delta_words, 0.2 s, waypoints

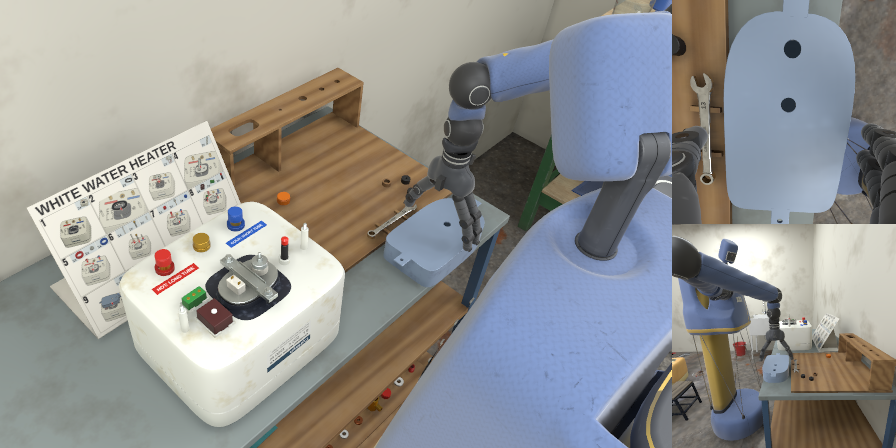R 310 1021 1075, 0 100 0, 72 0 -69, 152, tips 0 -92 176, 15 91 178, -15 91 178. Base. Camera 1113, 5 70 71, 100 -7 0

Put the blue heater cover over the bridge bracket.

R right 1 down 19 near 1 tipaway 0t500501500m500499500 B500500500
